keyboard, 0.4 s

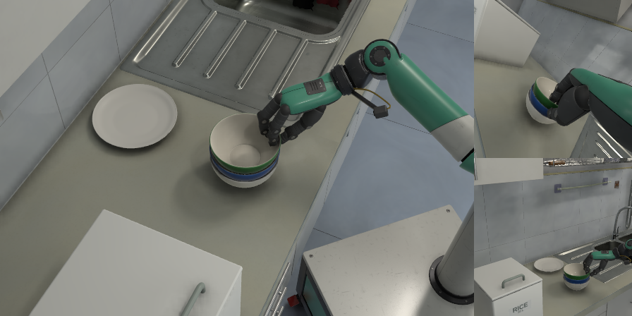R 98 1069 875, -40 91 -9, -89 -41 -20, 4, tips 21 45 153, 31 68 154, 6 71 154. Camera 1175, 1 79 61, 100 -1 0

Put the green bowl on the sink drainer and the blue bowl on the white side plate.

> r7 j1 x4
